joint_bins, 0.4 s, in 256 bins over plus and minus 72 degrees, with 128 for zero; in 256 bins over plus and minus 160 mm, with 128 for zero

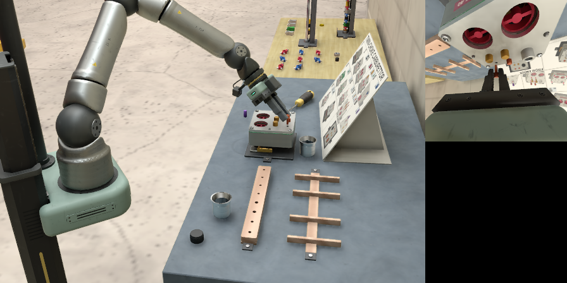R joints -46 41 -61 108 -4 22 62, 607 -122 120, 38 -58 -72, 84 54 0, 10. Torso joints 477. Base. Camera -150 -1234 746, 37 80 -47, 90 -44 -4

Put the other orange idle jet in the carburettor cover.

129 130 130 127 128 128 128 0 128 128 128 128
